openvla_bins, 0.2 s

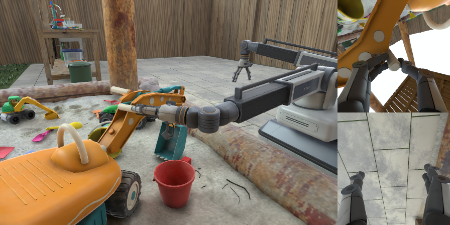R 547 -249 1622, 0 94 35, -91 15 -39, 126, tips 0 -75 146, 12 74 147, -12 74 147. L -106 -11 740, -93 -13 35, -34 -7 -94, 14, tips 0 14 144, 12 -18 147, -12 -16 146. Camera 601, 0 -94 -35

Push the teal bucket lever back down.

128 128 128 128 128 128 255 128 128 128 128 128 128 128 128 128 125 117 129 97 121 137 0 128 128 128 128 129 128 128 128 128
